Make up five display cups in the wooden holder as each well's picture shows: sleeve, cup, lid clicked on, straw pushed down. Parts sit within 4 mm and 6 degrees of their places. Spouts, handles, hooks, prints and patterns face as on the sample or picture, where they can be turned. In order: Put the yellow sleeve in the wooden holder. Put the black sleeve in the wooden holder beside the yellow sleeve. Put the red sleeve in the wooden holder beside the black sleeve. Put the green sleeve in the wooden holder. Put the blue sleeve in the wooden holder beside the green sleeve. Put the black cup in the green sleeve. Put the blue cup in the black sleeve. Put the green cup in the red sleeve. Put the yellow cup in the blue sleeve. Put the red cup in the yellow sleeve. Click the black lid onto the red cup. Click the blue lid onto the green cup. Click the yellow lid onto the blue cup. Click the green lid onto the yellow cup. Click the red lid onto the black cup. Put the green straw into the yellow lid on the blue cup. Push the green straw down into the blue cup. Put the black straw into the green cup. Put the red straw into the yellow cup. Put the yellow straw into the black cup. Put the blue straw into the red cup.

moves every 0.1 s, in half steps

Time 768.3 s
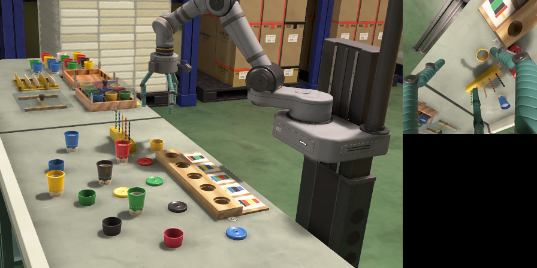C520 R473644705500600500545500411119e521542683

R489564459500500500460
R488576455500500500460
R489574457500500500460
R492562466500500502466
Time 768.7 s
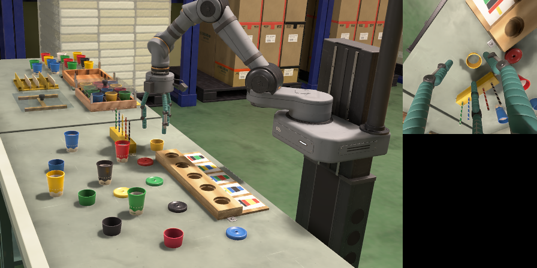C520 R471660696501600500545499411083e514547679

R496546479
R498528489
R499516496
R500508498500500500500
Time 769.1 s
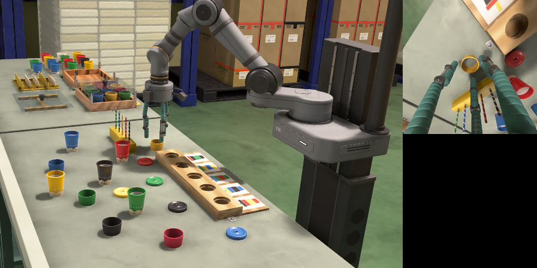C520 R471666694500600500545500411063e510550678

R500502500
hold
hold
R500512500
R500524500
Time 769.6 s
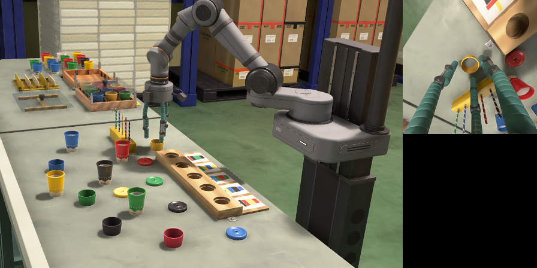C520 R471666694500600500545500411063e510551679

R500528500
R500526500
hold
R500504500
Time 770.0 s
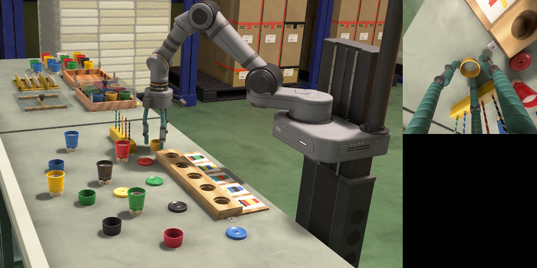C520 R471672694500600500545500411063e507554680

hold
R500500500500500500484
hold
hold
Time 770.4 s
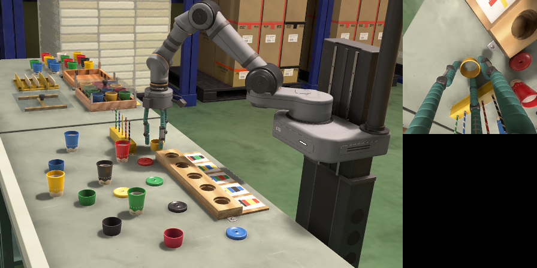C520 R471672694500600500545500411052e507554680

hold
hold
hold
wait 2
R500484500
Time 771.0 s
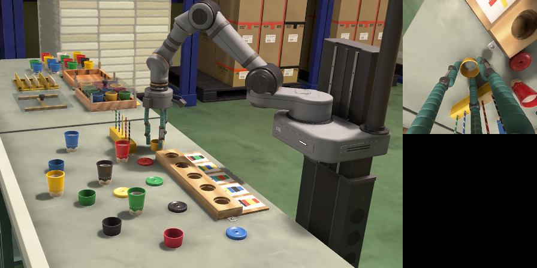C520 R471672694500600500545500411049e507554680

R501468496
R513454476
R525448452
R536460425
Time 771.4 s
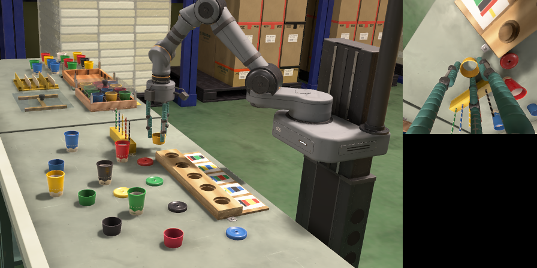C520 R473662689500600500545500411049e513547674

R545478409
R548492401
R550498401
R550500401
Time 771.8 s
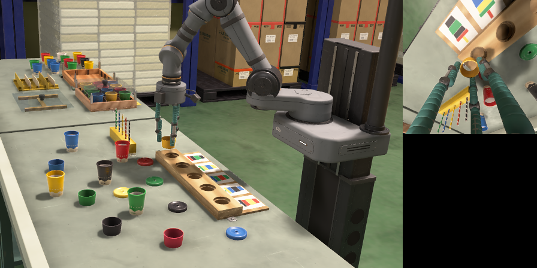C520 R484659668499600500545501411049e520539660

R548500401
R548500401
R550500401
R550498401
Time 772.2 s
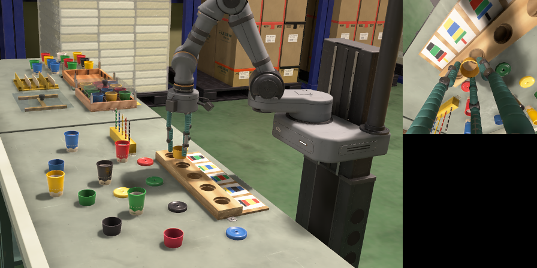C520 R495659646499600500545500411049e527535645

R548498401
R548500401
R548500401
R548498401
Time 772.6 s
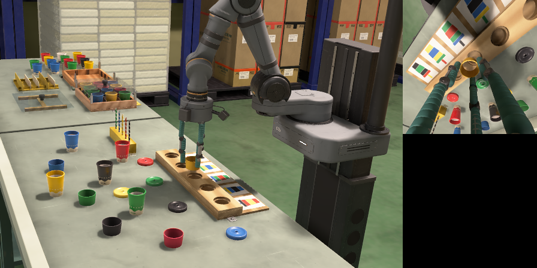C520 R505659624500600500545500411049e534534630

R548498401
R550500401
R550500401
R548500403
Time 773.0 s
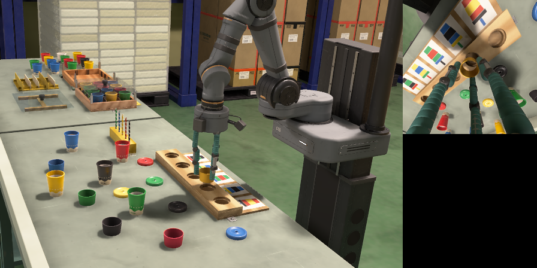C520 R516659602500600500545501411049e542533616

R545502407
R539508422
R529510442
R516510466
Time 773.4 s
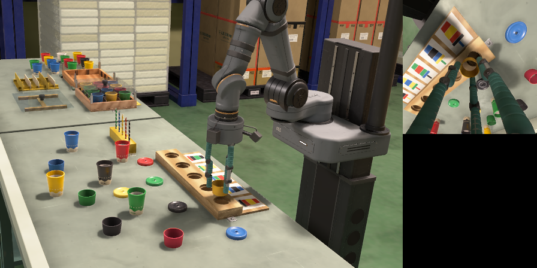C520 R525660585500600501545501411049e547535604

R507510483
hold
hold
hold
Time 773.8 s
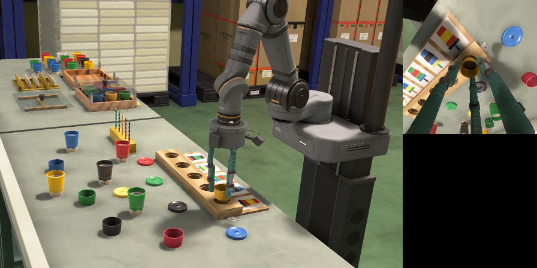C520 R526662583500600500545500411049e547535602

hold
R500510498
R500518498
R500518498
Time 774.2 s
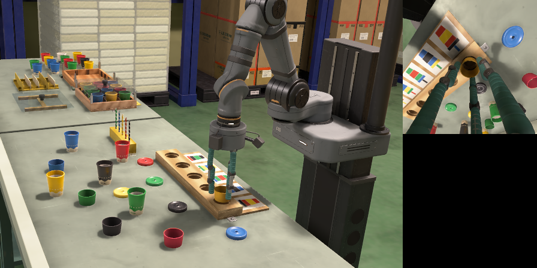C520 R526663583500600500545500411049e545536600

R500516500
R500512500
R500508500500500500514
hold
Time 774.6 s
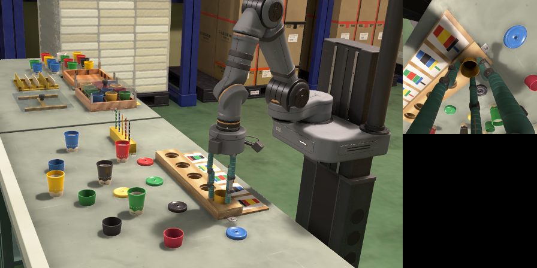C520 R526666583500600500545500411050e544538598

hold
hold
hold
hold
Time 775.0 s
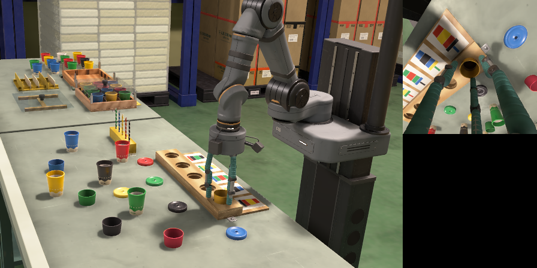C520 R526666583500600500545500411063e543538598

R500486500
R498470500
R491460496
R477458490500498500500
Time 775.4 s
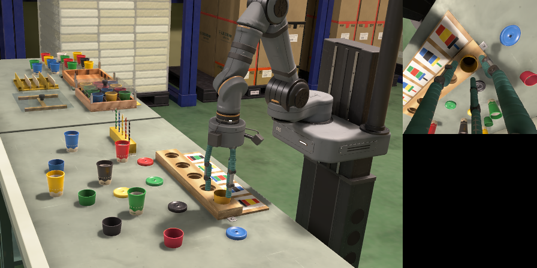C520 R525659582500600500545500411063e547535602

R450472473500494502500
R422488457501490506500
R407500451501490506500
R403506450499490508500
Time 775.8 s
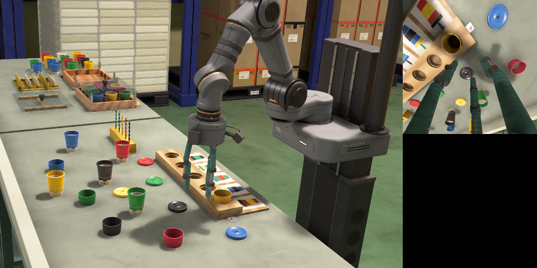C520 R508657573497600500551502414063e542538600

R403508450499490508500
R403508450499490508500
R403510450498490510500
R404510448498490510500
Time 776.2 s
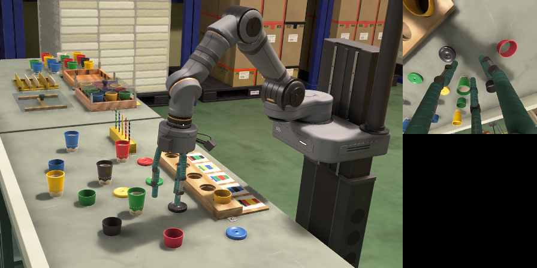C520 R487659562491600499557505418063e530548593

R404508448498488510500
R404510448496488509500
R404512448496490509500
R407512451499490508500
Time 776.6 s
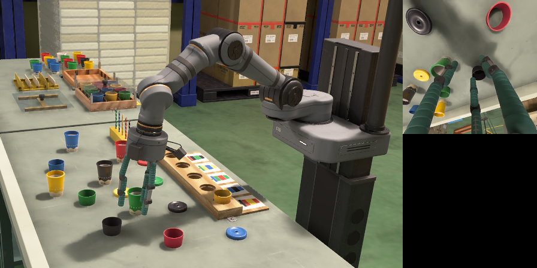C520 R466661551486599498563507423063e519562588

R424514460499492508500
R442516471497494508500
R467514482
R483512491
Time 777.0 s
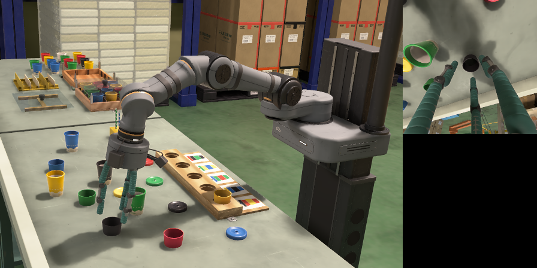C520 R456664546484599497566508425063e513577585

R493506495500498502500
hold
hold
hold
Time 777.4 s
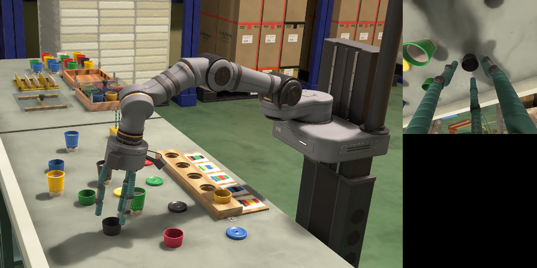C520 R455665545483598496566509426063e512579584

R498508498
R496516497
R496526499
R494530499
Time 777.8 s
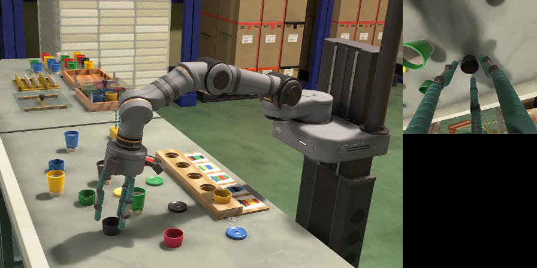C520 R455669545483598497566509426063e512581584

R494526499
R496516499
R498508500
hold
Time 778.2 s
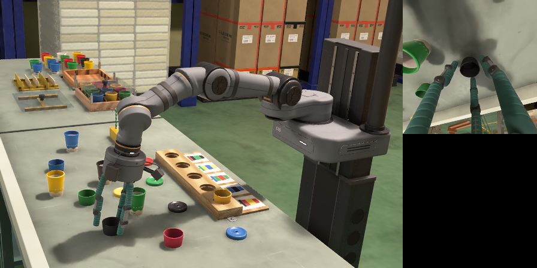C520 R454672545483598496566509426063e511585584

hold
R500500500500500500484
hold
hold
hold
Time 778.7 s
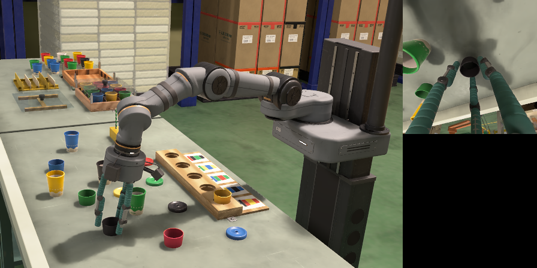C520 R454672545483598496566509426050e511585584

hold
hold
hold
hold
R500486500
